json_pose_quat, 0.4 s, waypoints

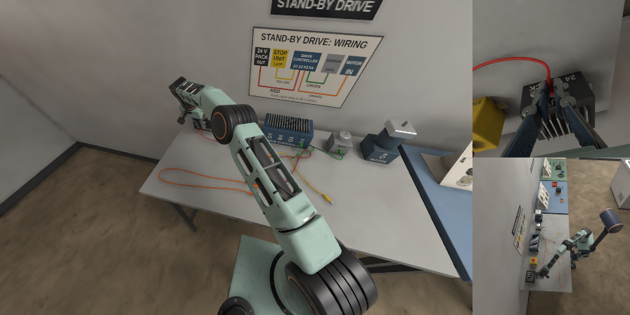R 599 512 62, 35 2 -94, 0 100 2, 10. Base. Camera -7 154 642, 59 16 -79, 25 -97 0
{"arm": {"position": [0.599, 0.512, 0.062], "rotation": [0.177, 0.002, 0.984, 0.009], "gripper": 0.010}, "base": [0.000, 0.000, 0.000]}

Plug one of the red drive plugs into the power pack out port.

{"arm": {"position": [0.599, 0.510, 0.061], "rotation": [0.175, 0.004, 0.984, 0.007], "gripper": 0.032}}
